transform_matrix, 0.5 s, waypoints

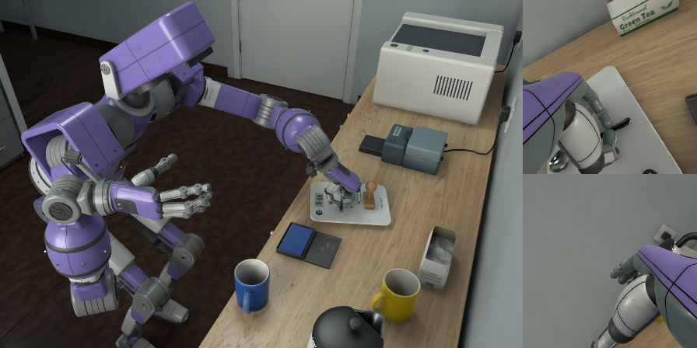R 439 -242 382, 44 90 8, 90 -44 -3, 96, tips 15 -12 123, 21 106 124, 4 106 125, -13 107 122. L 629 186 26, -5 -4 -100, -94 -34 6, 0, tips 17 -36 106, 19 -54 108, 6 -44 70, -10 -40 62. Camera 864 -806 928, -34 71 -62, 90 43 0
right matrix: -0.006 0.899 0.438 0.439 -0.081 -0.437 0.896 -0.242 0.997 -0.030 0.075 0.382; gripper: 0.096; thumb: 0.015 -0.012 0.123; index: 0.021 0.106 0.124; middle: 0.004 0.106 0.125; ring: -0.013 0.107 0.122
left matrix: 0.338 -0.940 -0.046 0.629 -0.941 -0.336 -0.044 0.186 0.026 0.058 -0.998 0.026; gripper: 0.000; thumb: 0.017 -0.036 0.106; index: 0.019 -0.054 0.108; middle: 0.006 -0.044 0.070; ring: -0.010 -0.040 0.062

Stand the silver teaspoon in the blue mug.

right matrix: -0.006 0.899 0.438 0.438 -0.081 -0.437 0.896 -0.242 0.997 -0.030 0.076 0.382
left matrix: 0.186 -0.982 -0.032 0.632 -0.947 -0.170 -0.273 0.148 0.263 0.081 -0.961 0.094; thumb: 0.018 -0.041 0.104; index: 0.020 -0.050 0.105; middle: 0.006 -0.044 0.065; ring: -0.010 -0.041 0.057
